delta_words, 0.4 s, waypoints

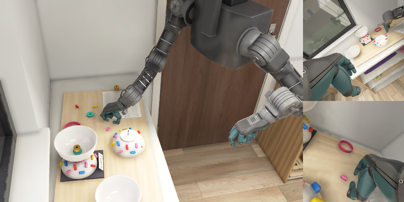R -155 1136 1216, -2 100 0, -94 -2 35, 11, tips 18 29 107, 18 65 108, 6 44 74, -10 40 66. L 373 871 853, 0 100 0, 98 0 21, 40, tips 15 -19 125, 23 -74 125, 6 -74 125, -10 -40 66. Base. Camera 1183, 3 63 78, 100 -4 0

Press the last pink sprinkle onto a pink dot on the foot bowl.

R right 1 down 10 tipright 1 open 1t500500500i500499500m500500500r500500500 L right 0 close 1t500500499i500500500m500500500r500500500 B500500500
